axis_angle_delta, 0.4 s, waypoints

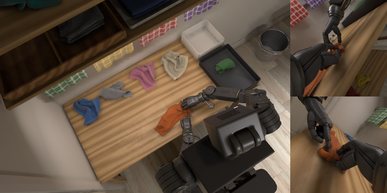R 403 -141 819, 10 34 -94, 27 89 35, 14, tips 14 30 102, 18 55 104, 3 58 104, -11 56 103, -23 58 92. L 330 -89 798, 33 -17 -93, -82 44 -37, 0, tips 28 -66 80, 24 -92 102, 5 -33 54, -8 -31 50, -18 -31 46. Base. Camera 57 228 2288, 36 -11 -93, -51 -85 -10

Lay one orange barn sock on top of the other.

right position: 0.1 0.5 -0.1; rotation: 0.95 -0.32 0.00 6.9; gripper: 0.0; thumb: 0.0 0.7 -0.1; index: 0.0 -0.7 -0.1; middle: 0.0 -0.6 -0.1; ring: 0.0 -0.6 0.0; little: 0.0 -0.6 0.0
left position: 0.0 0.0 0.0; thumb: 0.0 0.0 0.1; index: -0.1 0.1 0.0; middle: 0.0 0.0 0.0; ring: 0.0 0.0 0.0; little: 0.0 0.0 0.1
base: 0.0 0.0 0.0
